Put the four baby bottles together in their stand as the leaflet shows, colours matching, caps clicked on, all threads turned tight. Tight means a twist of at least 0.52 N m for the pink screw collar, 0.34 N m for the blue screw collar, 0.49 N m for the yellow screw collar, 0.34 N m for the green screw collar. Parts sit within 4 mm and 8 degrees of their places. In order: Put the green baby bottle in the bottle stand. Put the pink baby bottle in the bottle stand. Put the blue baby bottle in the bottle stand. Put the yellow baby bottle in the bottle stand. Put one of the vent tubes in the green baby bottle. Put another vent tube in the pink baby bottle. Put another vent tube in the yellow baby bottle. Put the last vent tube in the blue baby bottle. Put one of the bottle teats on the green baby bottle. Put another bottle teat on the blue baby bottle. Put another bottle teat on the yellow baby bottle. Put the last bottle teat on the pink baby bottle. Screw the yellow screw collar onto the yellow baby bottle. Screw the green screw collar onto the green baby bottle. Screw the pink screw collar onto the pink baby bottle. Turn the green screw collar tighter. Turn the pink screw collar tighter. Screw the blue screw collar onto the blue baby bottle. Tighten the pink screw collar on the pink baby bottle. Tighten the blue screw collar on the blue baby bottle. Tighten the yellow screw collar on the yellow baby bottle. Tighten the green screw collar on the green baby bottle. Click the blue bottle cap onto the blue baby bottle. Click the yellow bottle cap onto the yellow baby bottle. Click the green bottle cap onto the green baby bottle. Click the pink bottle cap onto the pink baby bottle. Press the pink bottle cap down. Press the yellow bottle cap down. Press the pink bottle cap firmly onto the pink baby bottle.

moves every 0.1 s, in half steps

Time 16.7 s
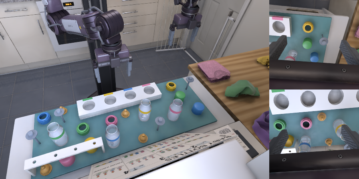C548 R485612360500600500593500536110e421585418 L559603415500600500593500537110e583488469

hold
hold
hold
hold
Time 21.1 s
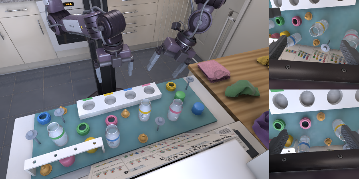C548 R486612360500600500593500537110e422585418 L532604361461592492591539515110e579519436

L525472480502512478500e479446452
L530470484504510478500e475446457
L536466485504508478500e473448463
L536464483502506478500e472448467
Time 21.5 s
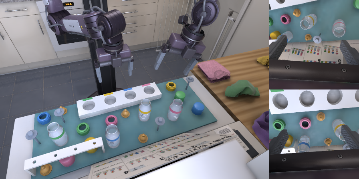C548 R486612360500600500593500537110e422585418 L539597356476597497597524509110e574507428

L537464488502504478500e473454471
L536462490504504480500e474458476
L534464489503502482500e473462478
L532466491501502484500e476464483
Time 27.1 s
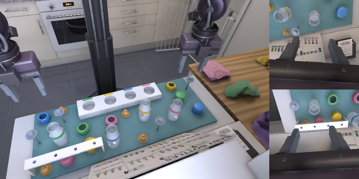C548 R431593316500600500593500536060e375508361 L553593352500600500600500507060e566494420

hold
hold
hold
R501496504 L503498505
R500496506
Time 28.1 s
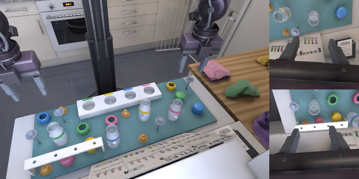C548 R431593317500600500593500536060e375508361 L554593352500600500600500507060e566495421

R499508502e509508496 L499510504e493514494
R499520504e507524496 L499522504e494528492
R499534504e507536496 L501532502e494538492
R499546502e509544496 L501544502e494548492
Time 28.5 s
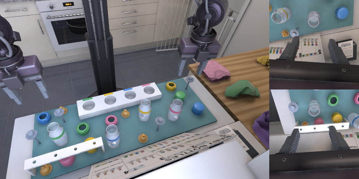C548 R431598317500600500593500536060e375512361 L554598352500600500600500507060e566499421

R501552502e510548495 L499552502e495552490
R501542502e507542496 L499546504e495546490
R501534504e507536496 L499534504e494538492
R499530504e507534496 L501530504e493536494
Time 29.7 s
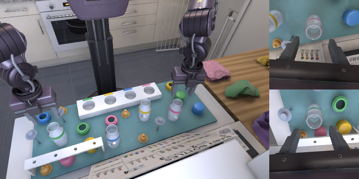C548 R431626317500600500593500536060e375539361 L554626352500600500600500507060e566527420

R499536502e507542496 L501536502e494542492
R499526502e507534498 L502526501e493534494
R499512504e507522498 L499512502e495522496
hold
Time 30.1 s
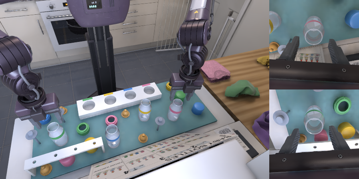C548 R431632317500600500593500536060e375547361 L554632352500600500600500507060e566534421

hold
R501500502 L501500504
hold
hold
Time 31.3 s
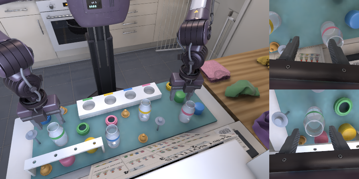C548 R431635317500600500593500536060e375547361 L554632352500600500600500507060e566533421

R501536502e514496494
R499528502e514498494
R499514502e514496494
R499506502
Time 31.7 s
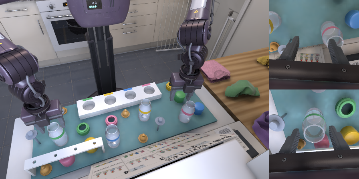C548 R431641317500600500593500536060e377545361 L554632352500600500600500507060e566533421

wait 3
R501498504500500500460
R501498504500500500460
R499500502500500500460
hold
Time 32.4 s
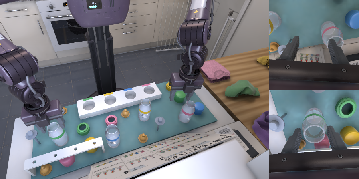C548 R431641317500600500593500536046e377546360 L554632352500600500600500507060e566533421

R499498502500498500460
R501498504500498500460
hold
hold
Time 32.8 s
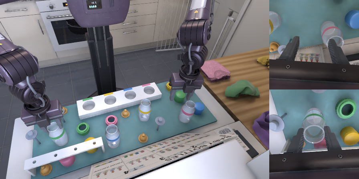C548 R431641317500600500593500537040e377546360 L554632352500600500600500507060e566533421

R501490502 L506498502
R507478504 L514498502
R516466511 L527500500
R524460517499498502500e516472496 L540500497
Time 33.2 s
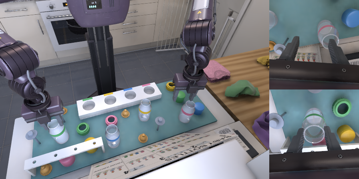C548 R434636318500600500593500537040e377544361 L558632351500600500600500507060e566534421

R535460529499492502500e520466495 L545502496
R545462544500488500500e526464495 L542504498
R546472563500486500500e520466497 L534504499e498520493
R542480579500484500500e513480500 L521502500e498522491
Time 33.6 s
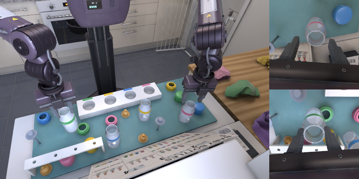C548 R443629329500600500589501546040e380536360 L566633350500600500600500507060e567536421

R532484589500484500500e506492500 L510500501
R527488593500484500500e500494500 L501498502500500500500
R524492595501484498500e509496498
R524496590502484499500
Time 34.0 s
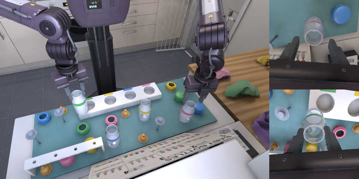C548 R449627349500600499582500557040e380534361 L567633350500600500600500507060e567537421

R520502573502488501500
R514508544
R510510524500498500500
R504512514
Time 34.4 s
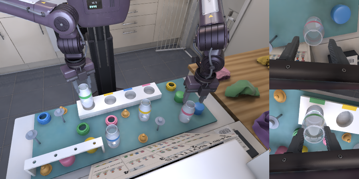C548 R452629358499600500580501560040e383535360 L567633350500600500600500507060e567537421

R500508508
R499502504
hold
R499498502
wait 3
R498500501
hold
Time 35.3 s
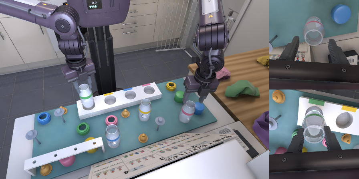C548 R452630359500600500580501560040e383536359 L567633350500600500600500507060e567537421

R498498501
hold
hold
R499506502 L499506502
R499512502 L497516503
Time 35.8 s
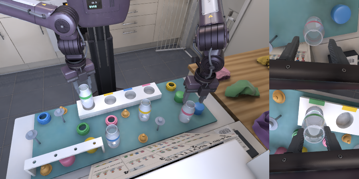C548 R452631358500600500580501560040e383536359 L567634350500600500600500507060e567537420

R499522502 L497528503
R499532504 L499532502
R499534502 L499526502
R499528502 L499514502
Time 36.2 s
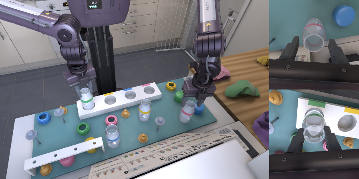C548 R452637358499600500580501560040e385539358 L567640350500600500600500507060e567541419

R498518501 L499506504
R497510503
hold
R499500502
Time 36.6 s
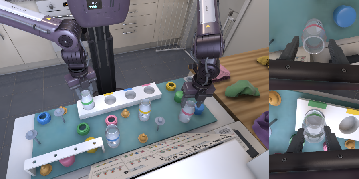C548 R452640359500600500580501560040e385541358 L567641350500600500600500507060e567541419

hold
hold
R499500502501500498520 L499498502500500500460
L499498502500500500460
L499498502500500500460
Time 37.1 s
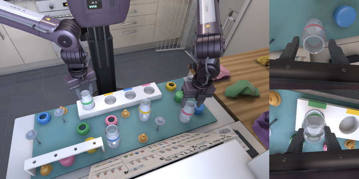C548 R452640358500600500580500560040e385541358 L567641350500600500600500507060e567541419

hold
hold
L499498504498500499460
L499498504498500499490
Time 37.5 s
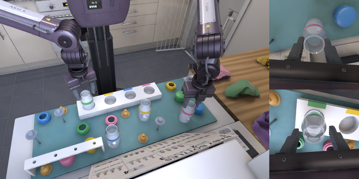C548 R452640359500600500580500560060e385541358 L567641350500600500600500507040e567541420

L499498504500500500490
R499490502e508488500 L495492503500500500490
R500478500e506484502 L492482506
R503470497 L488474513
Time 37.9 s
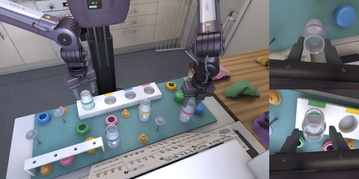C548 R452638358500600500580500560060e385539358 L566640350500600500600500507040e567540420

R506466493 L479472521
R515470484 L468472532
R528478467 L449474548
R542486450 L437474559
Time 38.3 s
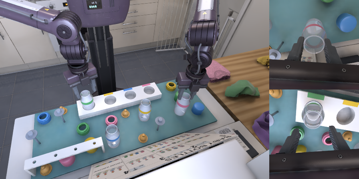C548 R456632354500600500580500560060e387536358 L559634357500600499600500507040e571537426

R554490435 L433476564e515482527
R561492426 L432478563
R562494424e582496491 L429478565
R561494426 L429480565
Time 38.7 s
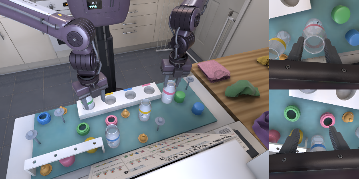C548 R469631338500600501580500560060e402536356 L544629371500600499600500507040e575533433

R561492426 L428484567
R558494429 L434490562
R553500434 L441496554e499496498
R540506449 L455504541e494496492
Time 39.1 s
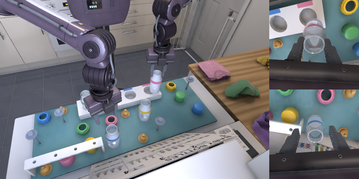C548 R482630322500600501580500560060e420537356 L530627384500600499600500507040e576533435

R523512471 L472510525
R508512486 L485512514
R502512494 L490510507
R500508500 L493508504
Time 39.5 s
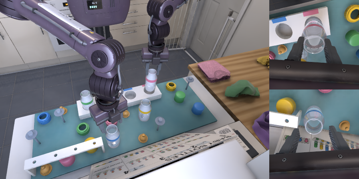C548 R486633317500600500580500560060e427540357 L526629387500600500600500508040e576533434

hold
hold
hold
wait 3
L498498499
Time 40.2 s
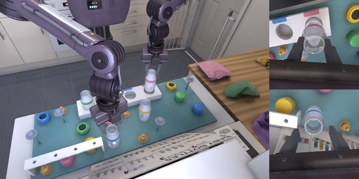C548 R486633317500600500580500560060e427541357 L526630387500600500600500507040e576534434

hold
hold
hold
R495508503 L497504503
R495518503 L497512503
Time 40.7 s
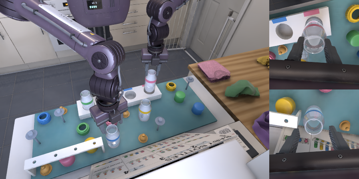C548 R486634317500600500580500560060e427541357 L526630387500600500600500507040e576534434

R495528503 L498524501
R497534503 L498532499
R498526501 L498532499
R497514503 L499528502
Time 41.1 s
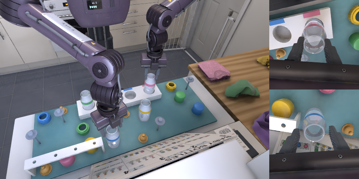C548 R486640317500600500580500560060e427545357 L525637387500600500600500507040e575537432

R497504503 L499518504
R497500503500502500500 L497510503
hold
hold
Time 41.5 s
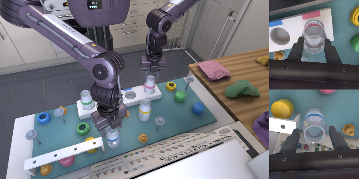C548 R486641317500600500581500559060e427545357 L525640387500600500600500507040e575539431

hold
R498500501500500500460 L498500501500500500513
R498498501500500500460
R499498504500500500460
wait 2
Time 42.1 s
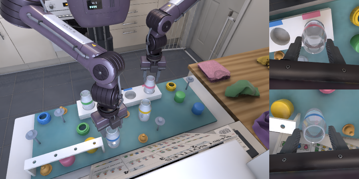C548 R486641317500600500581500559050e428545357 L525640387500600500600500507053e575539431

R497498503500500500460
R497498503500500500490
R498498501500500500490
R498490501500500500490 L499492502
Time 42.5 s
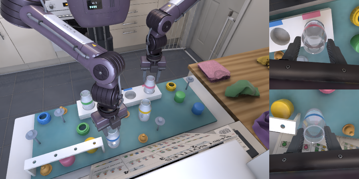C548 R486641317500600500581500559041e428545357 L525640387500600500600500507053e575539431

R497476503e507482504 L499484502
R497454503e505474504 L499472502
R498432501e501468504 L501460502
R498424506e500462506 L508460502
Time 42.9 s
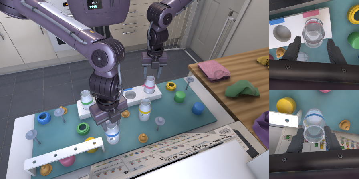C548 R486630317500600500580500559041e427539357 L526633387500600500600500507053e576536433

R499430512500498500500e500460508 L513468504
R503446520e502462509 L522474504500502500500
R506468531500496500500e500474506 L534478504500504500500
R510488553500492500500e497486503 L548482506500506500500
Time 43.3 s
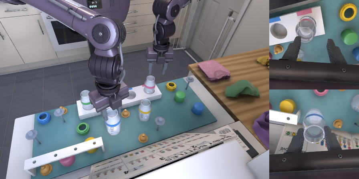C548 R487620322500600500579500562041e425531359 L533628388500600500600500505053e578534438

R517502578500490500500e494494500 L558486507500508500500
R521506594500488500500e498498499 L564488508500508500500
R521508598500488500500e504500501 L564488508500506500500
R523508600500488500500 L554492507501506498500
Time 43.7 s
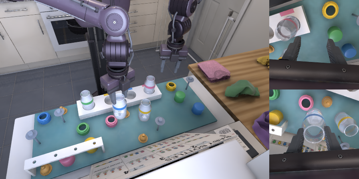C548 R492622343500600499573501568041e423529359 L547626389499600500600501500053e582534449

R523508598500488500500 L538498505501504498500
R521510598502488501500 L522502502
R521510598502486499500 L512502501500502500500
R520510595501486498500e531504507 L506502502
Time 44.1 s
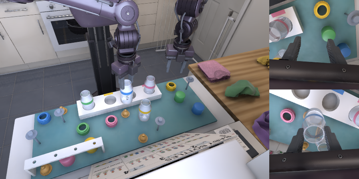C548 R498624364500600500566500575041e427531359 L552626389499600500600501498053e583535452

R518512589500490500500e538502511
R515514571500492500500
R508518544
R503518520
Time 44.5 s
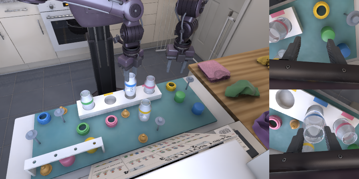C548 R501628377500600500562501578041e433532361 L552626390500600500600500498053e583535452

R497516510
R496510505
hold
hold
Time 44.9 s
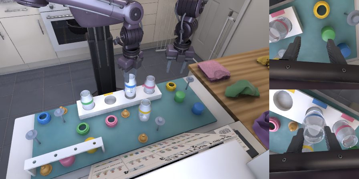C548 R501630378500600500562500578041e434533361 L552626389500600500600500498053e583535452

hold
hold
R498510499
R498522499
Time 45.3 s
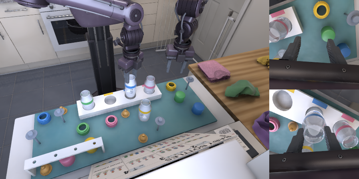C548 R501632378500600500562500578041e434534361 L552626390500600500600500498053e583535452

R498534501
R498540501
R496534501
R498520501
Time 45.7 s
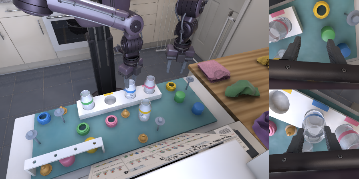C548 R501639378500600500562500578041e436539360 L552626389500600500600500498053e583535452

hold
hold
R496500501500500500513 L498498501500500500507
hold
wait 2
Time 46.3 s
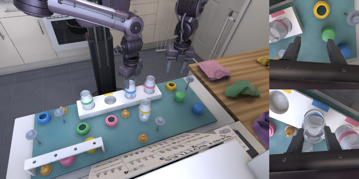C548 R501640378500600500562500578041e436540360 L552626390499600500600501498053e583535452

hold
R498498501
R498496501 L496498501
R498484501 L490498493
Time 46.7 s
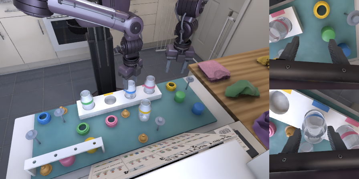C548 R501640378500600500562500578054e436539360 L552626389500600500600500498060e583535452

R494470500 L480500482e490492470
R488466497 L470500468e482488453
R479470492 L462500460
R459478482e461480491 L454502451
